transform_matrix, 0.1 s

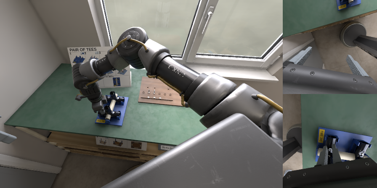R 530 30 78, 0 0 -100, 99 -15 0, 15. L 420 291 334, 0 0 -100, -87 -50 0, 110. Base. Camera 119 -32 655, 57 -27 -77, -43 -90 0
right matrix: 0.145 0.989 -0.002 0.530 0.989 -0.145 0.002 0.030 0.002 -0.002 -1.000 0.078; gripper: 0.015
left matrix: 0.499 -0.866 0.003 0.420 -0.866 -0.499 -0.003 0.291 0.004 -0.001 -1.000 0.334; gripper: 0.110
base: 0.000 0.000 0.000

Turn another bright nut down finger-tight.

right matrix: 0.564 0.825 -0.001 0.533 0.825 -0.564 0.003 0.028 0.002 -0.002 -1.000 0.078; gripper: 0.010
left matrix: 0.499 -0.866 0.003 0.420 -0.866 -0.499 -0.003 0.290 0.004 -0.001 -1.000 0.334
